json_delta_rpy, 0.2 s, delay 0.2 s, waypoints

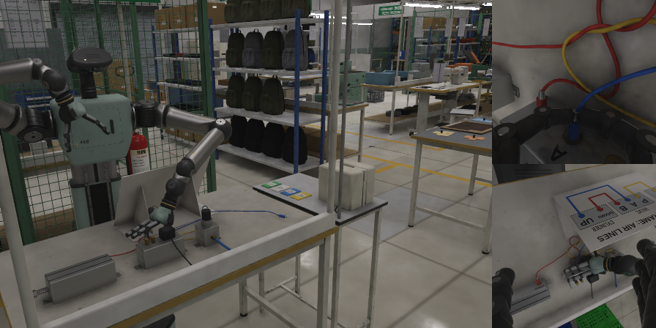R 289 -62 420, 0 35 -94, 0 94 35, 126, tips 0 -75 145, 23 74 147, 0 74 147, -23 74 147. L 502 85 33, 20 -54 -82, -16 80 -57, 2, tips 0 12 130, 23 -99 133, 0 -7 130, -23 -103 128. Base. Camera 1861 -260 754, -84 47 -29, 49 87 -2

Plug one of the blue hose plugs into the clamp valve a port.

{"right": {"position": {"x": -0.6, "y": 0.4, "z": 0.3}, "rotation": {"roll": -0.2, "pitch": 0.2, "yaw": 0.0}}, "left": {"rotation": {"roll": 0.0, "pitch": 0.1, "yaw": -0.1}, "grip": 0.07, "thumb": {"thumb_x": 0.0, "thumb_y": 2.9, "thumb_z": -1.1}, "index": {"index_x": 0.0, "index_y": -3.0, "index_z": -2.0}, "middle": {"middle_x": 0.0, "middle_y": -8.0, "middle_z": 0.1}, "ring": {"ring_x": 0.0, "ring_y": 1.0, "ring_z": 1.0}}, "base": {"forward": -0.3, "left": -0.7, "turn_left": 0.0}}
